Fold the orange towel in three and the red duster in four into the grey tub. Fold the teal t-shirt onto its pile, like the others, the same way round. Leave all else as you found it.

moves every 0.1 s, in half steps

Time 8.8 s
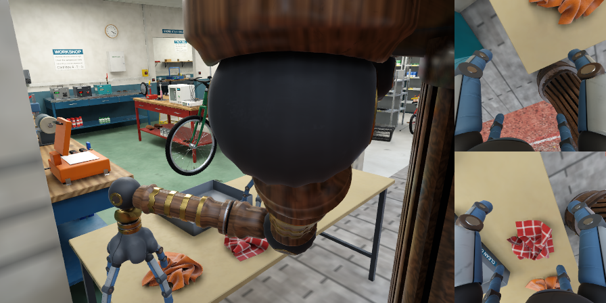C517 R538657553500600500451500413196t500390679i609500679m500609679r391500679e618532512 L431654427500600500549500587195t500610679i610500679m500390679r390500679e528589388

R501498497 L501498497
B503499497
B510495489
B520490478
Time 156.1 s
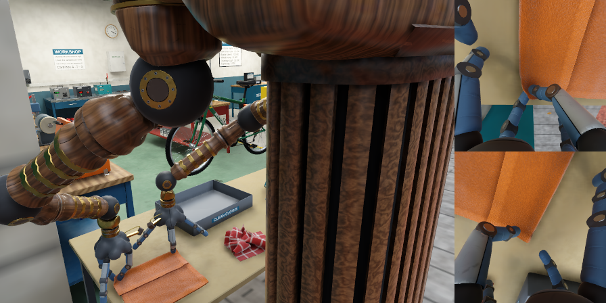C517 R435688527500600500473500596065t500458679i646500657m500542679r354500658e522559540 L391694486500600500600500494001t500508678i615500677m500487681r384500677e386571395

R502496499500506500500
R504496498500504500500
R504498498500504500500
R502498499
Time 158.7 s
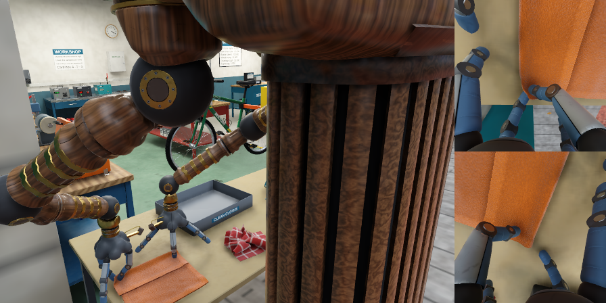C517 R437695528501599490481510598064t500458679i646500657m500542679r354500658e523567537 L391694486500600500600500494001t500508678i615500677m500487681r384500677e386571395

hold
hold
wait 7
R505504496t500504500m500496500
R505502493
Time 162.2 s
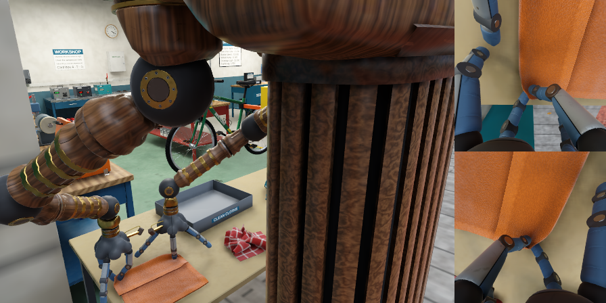C517 R438696521501599490481510598006t500489679i646500657m501515680r354500658e525568537 L392694486500600500600500494001t500508678i615500677m500487681r384500677e386571396

Rt500526482i493500506m499460470r507500506
Rt500529479i493500506m499456465r508500506
Ri492500506r508500506
Ri492500506r508500506
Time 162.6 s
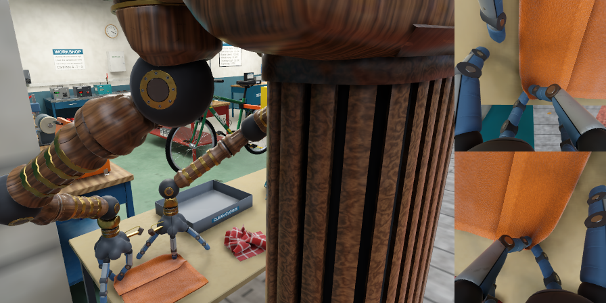C517 R438696520501599490481510598003t500491678i639500664m501514679r363500665e525568537 L391694486500600500600500494001t500508678i615500677m500487681r384500677e386571396

Ri492500506r508500505
R504494498502500499500i492500505r508500505 L504492498500502500500e498492510
R506482495504502500500i492500505r508500505 L506480495500506500500
R507464492505502502500i493500504r508500505 L510466493500510500500
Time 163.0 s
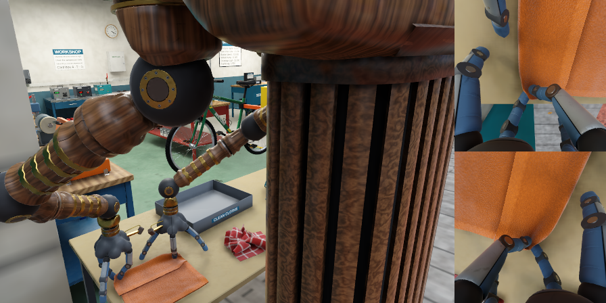C517 R439694520501600491481509598003t500491678i628500671m501513679r373500671e525567537 L392692486500600500600500492001t500508678i615500677m500487681r384500677e384569395

R510448493507502501500i492500504r509500505 L511454490500514500500
R512442492509502500500r507500504e502462521 L513446489500514500500
R511442490509504500500i494500503r505500502e498460519 L513448491499514498500
R507444492507502501500i494500503r504500501e499466516 L513450494499516498500
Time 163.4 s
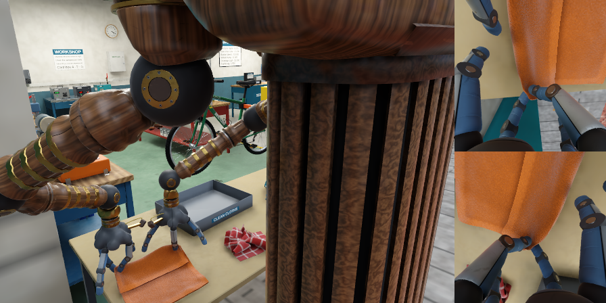C517 R441682518500600497483503599003t500491678i620500675m501514680r381500676e527558543 L394682484500600500598500481001t500508678i615500677m500487681r384500677e380563392

R506446495506502499500r503500501e503470514 L513450494500518500500
R509448496m499457465e503472514 L513450494498520501500
R510450497e507472514 L513450496497522499500
R510450502500500500500e509474513 L516450497499524498500
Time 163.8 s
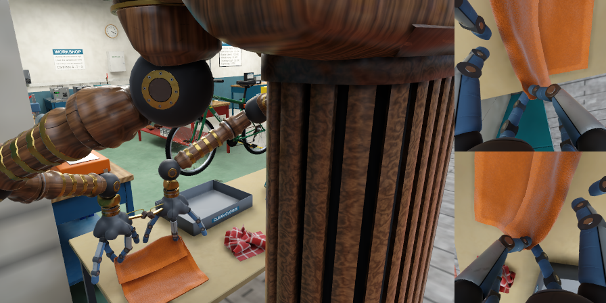C517 R442671517500600500483499599003t500491678i616500677m501514680r384500677e530551547 L396671483500600500594500467001t500508678i615500677m500487681r384500677e376556390

R512450505e508474512 L519452497500526500500
R512452505e505474511 L521454497501526502500
R512454505 L520452499502526504500
R513454505 L516452501501526502500e490464512
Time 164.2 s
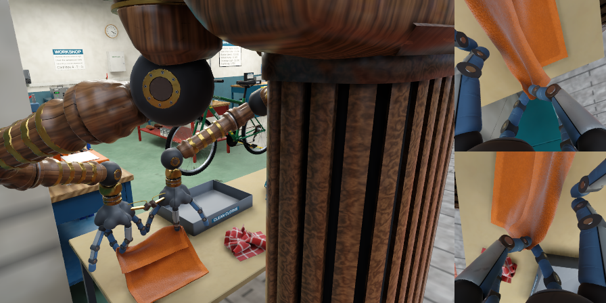C517 R444661518499600501483499599003t500491678i616500677m501514680r384500677e533545551 L400660483500600500586500450001t500508678i615500677m499487681r384500677e374549390

R513452505 L514452502500524500500e491464513
R512452507 L515452504500524500500e494468514
R514452506 L513450505498524501500
R512450507 L514448506498524501500
